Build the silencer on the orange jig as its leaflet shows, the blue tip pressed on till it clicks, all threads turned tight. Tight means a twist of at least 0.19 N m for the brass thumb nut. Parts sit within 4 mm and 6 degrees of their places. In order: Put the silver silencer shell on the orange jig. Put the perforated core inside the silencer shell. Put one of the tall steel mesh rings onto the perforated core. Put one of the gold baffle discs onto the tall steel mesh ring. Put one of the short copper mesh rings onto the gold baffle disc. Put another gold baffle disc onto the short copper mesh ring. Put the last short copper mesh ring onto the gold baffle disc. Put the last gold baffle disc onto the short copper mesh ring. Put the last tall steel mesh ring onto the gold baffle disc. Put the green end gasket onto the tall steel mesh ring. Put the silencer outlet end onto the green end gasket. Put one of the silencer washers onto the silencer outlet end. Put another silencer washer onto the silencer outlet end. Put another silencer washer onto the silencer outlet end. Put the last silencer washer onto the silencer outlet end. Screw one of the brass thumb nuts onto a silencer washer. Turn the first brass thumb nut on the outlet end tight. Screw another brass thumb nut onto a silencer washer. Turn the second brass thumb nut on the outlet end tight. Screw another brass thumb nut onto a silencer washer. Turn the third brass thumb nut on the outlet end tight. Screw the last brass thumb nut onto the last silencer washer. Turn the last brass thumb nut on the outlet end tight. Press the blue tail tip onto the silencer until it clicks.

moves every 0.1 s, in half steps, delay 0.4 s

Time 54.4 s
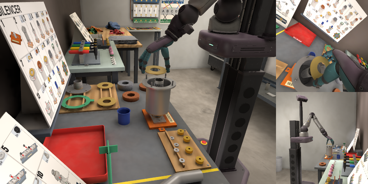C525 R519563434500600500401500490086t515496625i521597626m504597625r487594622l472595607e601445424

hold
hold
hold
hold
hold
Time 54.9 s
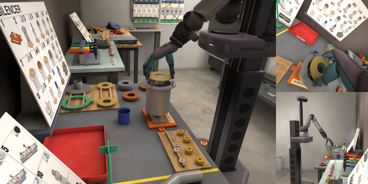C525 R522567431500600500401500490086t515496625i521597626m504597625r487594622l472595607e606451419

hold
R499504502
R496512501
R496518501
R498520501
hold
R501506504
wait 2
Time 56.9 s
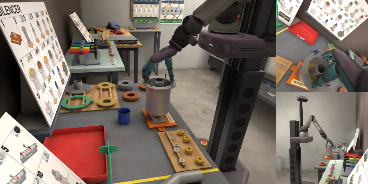C525 R521571431500600500401500490095t515492624i522602625m504601625r487600622l472598606e606456416

Rt500499500m500496501
hold
Rm500497500
Rm500497500
Rm500497500
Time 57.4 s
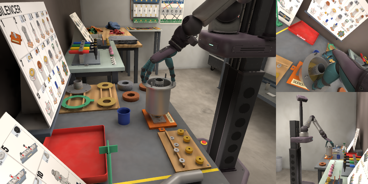C525 R521571431500600500401500490096t515489623i522605624m504610625r487607622l472604603e606456416

hold
R501492502
R501478502
R496458514
R483440534m500501500
R466440562e459438552
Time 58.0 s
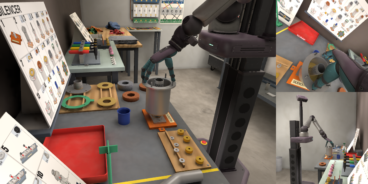C525 R521571431500600500401500490096t515488623i522605624m504606625r487607622l472604602e606457416

R449458590e439470528
R443494604e421520487
R444532602e401572454
R448566594e387612435
R450588587e379636435
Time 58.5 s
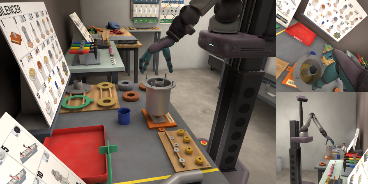C525 R518562437500600500401500490096t515488623i522605624m504606625r487607622l472604602e602446424

R454598584e376646453
R458602583e376644476
R458604583e381638493
R459604581e387632512
R458602579e398628523
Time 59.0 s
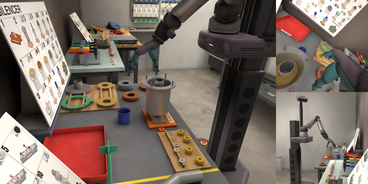C525 R506571456500600500401500490096t515488623i522605624m504606625r487607622l472604602e582460416

R460598576e408620535
R467584566e426602538
R475564551
R487540533
hold
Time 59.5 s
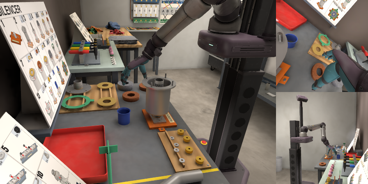C525 R496593473500600500401500489096t515488623i522605624m504606625r487607622l472604602e557488414

R498506507
hold
R501500502
hold
hold
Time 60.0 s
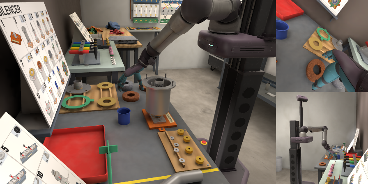C525 R492604481500600500401500490096t515488623i522605624m504606625r487607622l472604602e546503420

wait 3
R502512501
R502526501
R502540501
R502548501e500542500
R502544501
R503534503
hold
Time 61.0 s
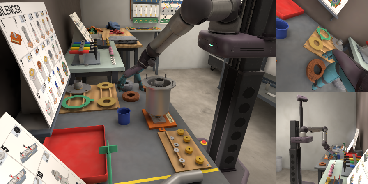C525 R492606481500600500401500490096t515488623i522605624m504606625r487607622l472604602e546505420

R502508501
hold
hold
hold
Rt500504501i499495501m500495500r500495500l500497502
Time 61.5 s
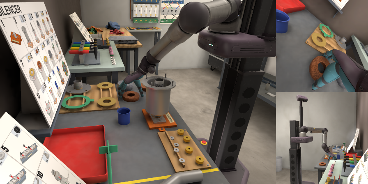C525 R492614481500600500401500490096t515488623i522605624m504606625r487607622l472604602e545512421

hold
Rt500506501i500493500m500495500r500495500l500497502
Rt500507500i500499500m500495500r500495500l500496502
Rt500506500i500501500m500495500r500495500
Rt500501500m500495500r500495500l500497501
Rt500507502i500493501m500497501r500495500l500495502
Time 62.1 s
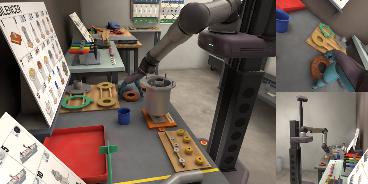C525 R492614481500600500401500490096t515491624i521601625m504602625r488603622l472602603e545512421

Rt500517502i500488501m500496500r500496500
Rt500525501i500486501m500494500
Rt500524501i500489501r500497500
Ri499488501m500492500
Rr500496500
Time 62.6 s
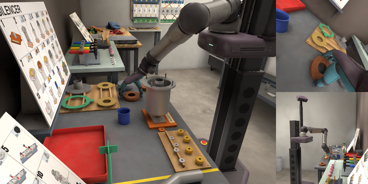C525 R492614481500600500401500490089t515495624i521599626m504598625r488595622l472597606e545512421

hold
hold
R501484502
R502466501
R505432494
R511404486e524416481
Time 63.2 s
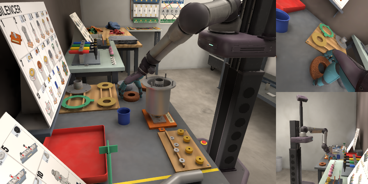C525 R492614481500600500401500490085t516498625i521597625m504598625r487594621l472594607e545512421

R519382472e544396473
R526376459e562384470
R533374449e579372471
R534376446t498522501r501496500e588366481
R536376446e598360492
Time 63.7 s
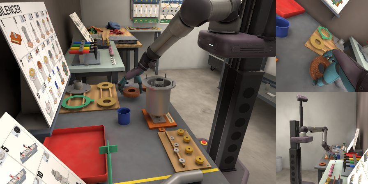C525 R493606480500600500401500490085t516498625i521597625m504598625r487594621l472594607e547504420

R536378444e606356507
R537378441e619354522
R542386436e628358538
R550410421e635378542
R558438406e634402544
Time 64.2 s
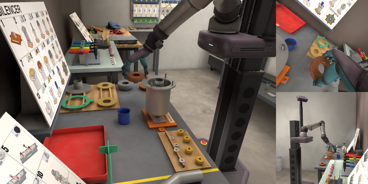C525 R499580470500600500401500490085t515498625i521597625m504598625r487594621l472594607e563478415

R564466392e626428540
R567484387e609446539
R566504389e589470526
R561520401e567492510
R544534429e546522485
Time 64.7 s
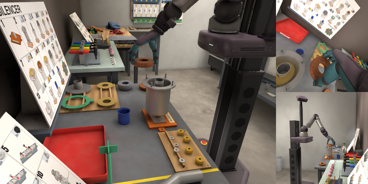C525 R508559454500600500401500490085t514498625i521597625m504598625r487594621l472594607e589451421

R526538461e528540467
R511528486e514538469
Re505522482
hold
R501500502
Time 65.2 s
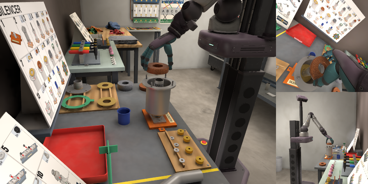C525 R520560433500600500401500490085t514498625i521597625m504598625r487594621l472594607e607445425

hold
hold
hold
hold
hold
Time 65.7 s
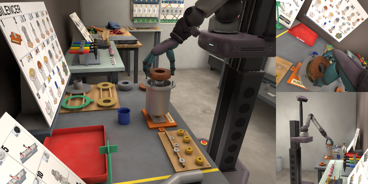C525 R522564431500600500401500490085t514498625i521597625m504598625r487594621l472594607e609450421

R501506502
R500514500
R500522500t500522501m501492501
R498526501
R499528502
R501526502
R501518502
hold
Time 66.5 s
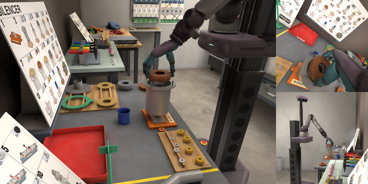C525 R522566430500600500401500490085t514498625i521597625m504598625r487594621l472594607e609453418

hold
hold
hold
Rt500511501i499494501m500496500r500498500
Rt501500500i500499500m500499500r500499500
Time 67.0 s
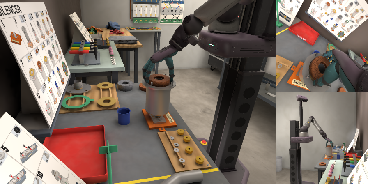C525 R521571430500600500401500490085t514498625i521597625m504598625r487594621l472594607e610460414

Rt500498500i500502500m500502500r500502500l500502499
Rt500497500i500504500m500505500r500505500l500504499
Rt500493499i500507500m500508500r500511500l500510495
Ri500507499m500506500r500508500l500511494
Rr500507500l500507496
Rl500502499
Rl500499501
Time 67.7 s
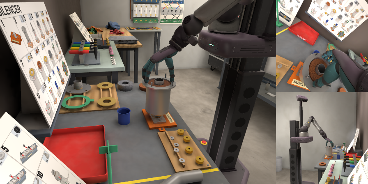C525 R521571430500600500401500490092t515494624i521600625m504602625r487598621l472597606e610460414

Rl500499501
hold
hold
R502492501
R502476501
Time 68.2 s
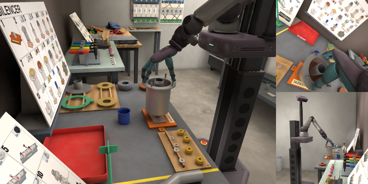C525 R521571430500600500401500490096t515488623i521606624m504606625r487607621l472605602e610460414

R492458515500498500500e489450534
R473442537500496500500e470442540
R450448565500494500500e445464524
R431468587500490500500e416502497
R421498600500488500500e386544475
R416524604500488500500e365576464
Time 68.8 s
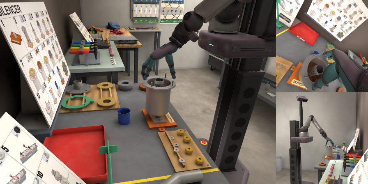C525 R521566431500600500401500489096t515488623i521606624m504606625r487607621l472604602e609456417

R416544604500488500500
R418554605500488500500
R420560604498488501500e338594509
R420560604499488502500e344592529
R421562602499488502500e354590542
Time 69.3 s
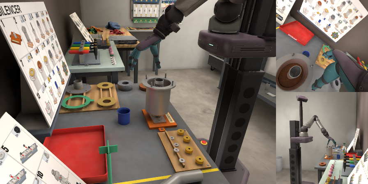C525 R506564449500600500402500482096t515488623i521606624m504606625r487607621l472604602e591457416

R421560600501488502500e365584558
R421560602500488500500e373580570
R423560601500488500500e384576580
R423562601500488500500e393576589
R421562602500488500500e403574597
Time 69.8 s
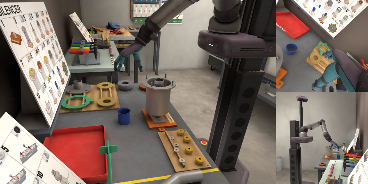C525 R488576470500600500404500473096t515488623i521606624m504606625r487607621l472604602e558476418

R421562600499488502500e413574602
R421560600499488502500e422574610
R425560599499488502500e434574609
R426560596501490502500
R438556580500492500500
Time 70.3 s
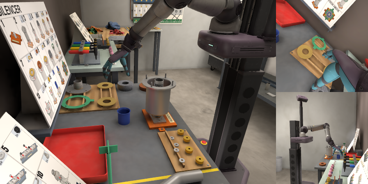C525 R471589490501600501407501464096t515488623i521606624m504606625r487607621l472604602e533492435

R457548558501494502500
R474534533501496502500
hold
R497506505
R501500502
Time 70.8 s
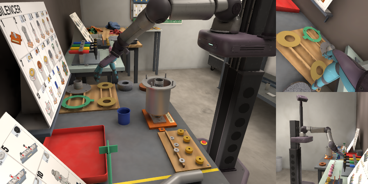C525 R455602509501600500410501457096t515488623i521606624m504606625r487607621l472604602e519507457

hold
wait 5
R502508499
R502520499
R502530499
R502534499
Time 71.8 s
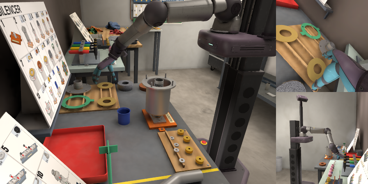C525 R453606512500600500410500456096t515488623i521606624m504606625r487607621l472604602e518511463

R502532501
R502526501
hold
hold
hold
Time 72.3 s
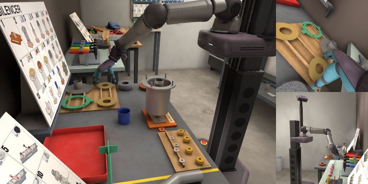C525 R453610512500600500410500456096t515488623i521606624m504606625r487607621l472604602e517513464

hold
Rt500505502i500495502m500495500r500494500l500497502
hold
Rt500505501r500495500l500497502
Rt500505500i500495500m500495500r500495500l500496502
Rt500504500i500501500r500494500
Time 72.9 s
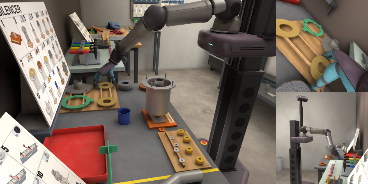C525 R453613512500600500410500456096t515488623i521606624m504606625r487607621l472604602e517515465

Rt500504500m500495500r500494500l500497501
Rt500499500m500500499r500494500
Rt500505501i500496501m500499500r500499500l500498501
Rt500508501i500494501m500498500
Rt500509501
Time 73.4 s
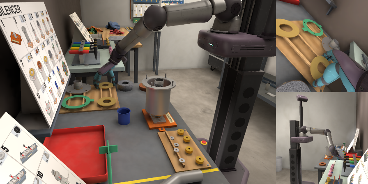C525 R453613512500600500410500456090t515495624i521600626m504599625r487598621l472599605e517515465

Ri500498500
hold
hold
R500486500t500513502i499497500m500498500e501500496
R503468497t500515502i499496501e502488485
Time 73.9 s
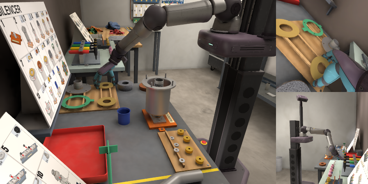C525 R453613512500600500410500456088t515495624i521599626m504598625r487594621l472596606e517515465

R511440486500502500500m500497501e506464469
R525418472500504500500i500495501e511444451
R544412450500506500500e523432422
R561420430500508500500
R573426414500510500500
R578430409499510498500e561430395
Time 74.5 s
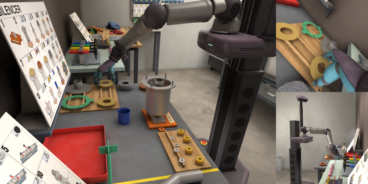C525 R454607511500600500410500457087t515497625i521599626m504598626r487595621l472596607e518513463

R580432408499512498500
R580434410499512498500
R578434411500512500500e590426409
R578434411500510500500e598428415
R578434411499510498500e607428423
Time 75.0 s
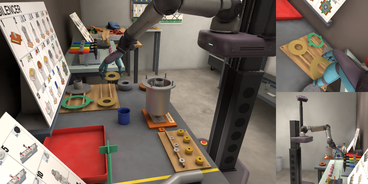C525 R467591496499600500407500462086t515497625i522598627m504598626r487595621l472596607e526498444

R580434410499510498500i498497500m501495499e617424431
R580434410499512498500e627420442
R578434411500512500500e638418452
R580436410500512500500e646418464
R580438410500510500500e652418479
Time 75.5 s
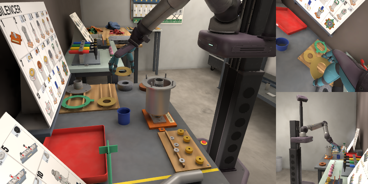C525 R483578476500600501404500470086t515497625i522598627m504598626r487595621l472596607e545483425

R583446407499510498500e656420492
R583454405499512498500e657424509
R586470402500512500500
R586484402500512500500
R581508408500512500500
